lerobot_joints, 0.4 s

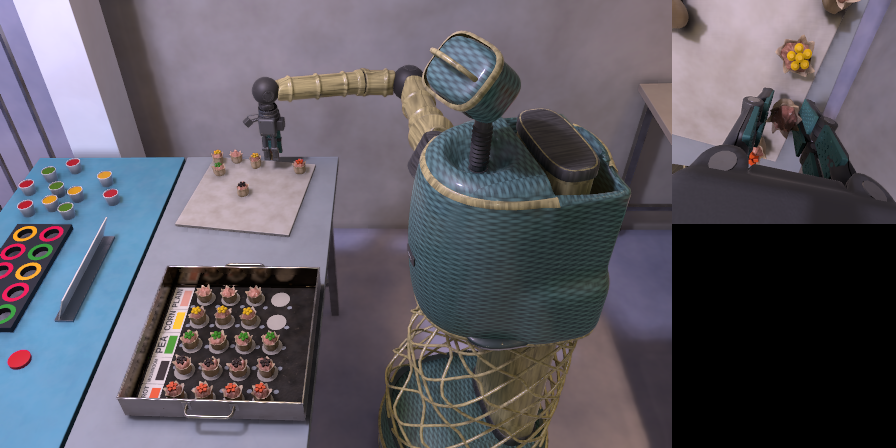R joints 116 102 70 109 87 96 -154, 488 -711 74, 1 1 -100, -31 -95 -1, 37. Torso joints 546. Base. Camera 530 1080 1261, -10 -75 -65, -98 18 -5
{"j1.pos": 115.8, "j2.pos": 102.2, "j3.pos": 70.2, "j4.pos": 109.2, "j5.pos": 86.8, "j6.pos": 96.1, "j7.pos": -154.1, "grip.pos": 33, "t1.pos": 546.2, "forward.pos": 0.0, "left.pos": 0.0, "turn_left.pos": 0.0}

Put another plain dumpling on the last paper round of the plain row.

{"j1.pos": 116.2, "j2.pos": 101.9, "j3.pos": 70.7, "j4.pos": 109.7, "j5.pos": 87.1, "j6.pos": 97.1, "j7.pos": -153.5, "grip.pos": 33, "t1.pos": 546.3, "forward.pos": -0.1, "left.pos": 0.0, "turn_left.pos": 0.0}
